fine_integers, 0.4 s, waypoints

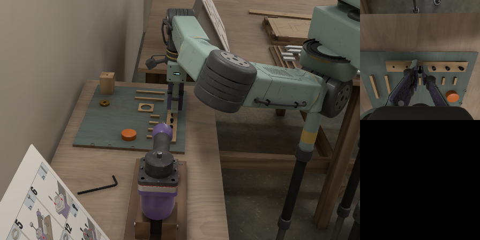R 509 -246 53, 0 1 -100, 37 93 1, 9. Camera 898 758 666, -32 -79 -52, -94 34 6
50920,-24642,5262,5848,30843,101,862

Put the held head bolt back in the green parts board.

50918,-24566,4092,5839,30838,124,0
